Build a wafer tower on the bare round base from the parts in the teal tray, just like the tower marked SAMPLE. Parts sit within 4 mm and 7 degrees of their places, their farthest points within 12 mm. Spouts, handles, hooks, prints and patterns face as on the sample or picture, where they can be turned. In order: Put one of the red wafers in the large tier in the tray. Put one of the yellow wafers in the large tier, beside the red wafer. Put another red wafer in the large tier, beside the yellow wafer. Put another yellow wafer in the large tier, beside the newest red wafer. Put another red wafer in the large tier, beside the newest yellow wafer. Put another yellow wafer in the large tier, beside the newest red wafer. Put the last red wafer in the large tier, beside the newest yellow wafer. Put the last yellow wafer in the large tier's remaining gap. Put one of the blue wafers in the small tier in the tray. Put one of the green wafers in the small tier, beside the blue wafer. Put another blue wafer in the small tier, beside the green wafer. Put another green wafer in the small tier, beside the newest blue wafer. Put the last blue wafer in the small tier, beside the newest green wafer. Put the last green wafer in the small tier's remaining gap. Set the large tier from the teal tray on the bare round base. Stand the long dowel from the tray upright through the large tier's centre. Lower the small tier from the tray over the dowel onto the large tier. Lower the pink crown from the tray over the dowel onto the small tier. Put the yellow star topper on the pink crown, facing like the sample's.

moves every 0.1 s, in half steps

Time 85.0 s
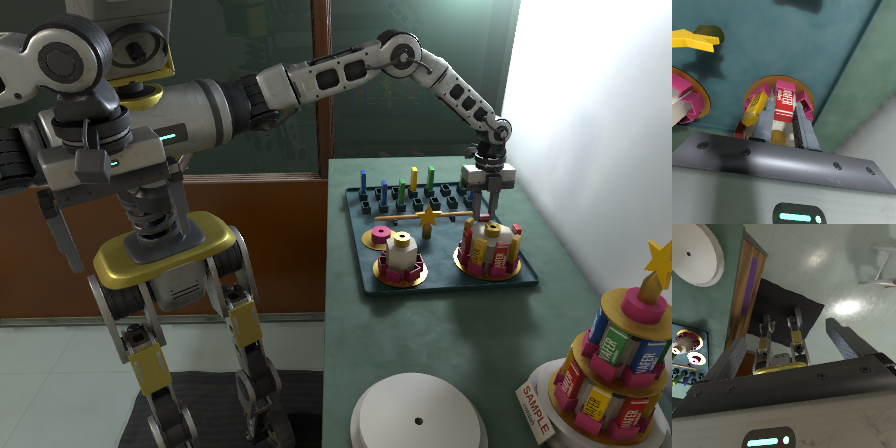C533 R439579361500600500418500442110e369537349 L585654490501599486600500508035e528556492

hold
hold
L500496500
L498480501
L496466508500502500500
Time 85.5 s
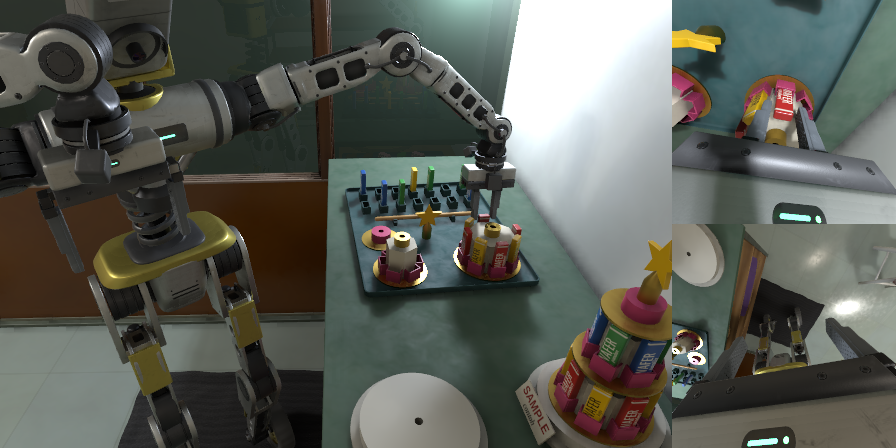C533 R439579361500600500418500442110e369537349 L585653490501599486600500508035e528554492

L485470527503512501500
L473482549506526501500
L473492557507534500500
L473498554507536500500
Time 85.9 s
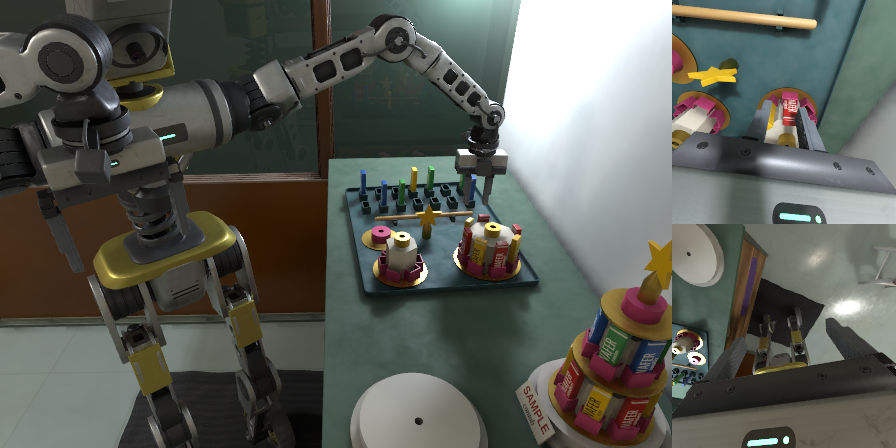C533 R439579361500600500418500442110e369537349 L581648499499599489600500491035e525549496

L474498551506536498500
L476498550506538498500
L476498550506538498500
L476498550506538498500
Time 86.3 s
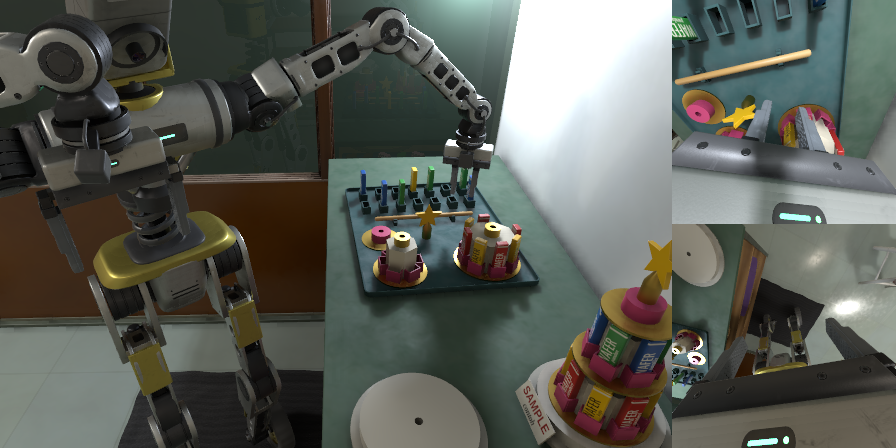C533 R439579361500600500418500442110e369537349 L575647510498600494593500463035e522546502

L476498550508538497500
L476500550507536496500
L476498550505536497500
L477498552505538497500
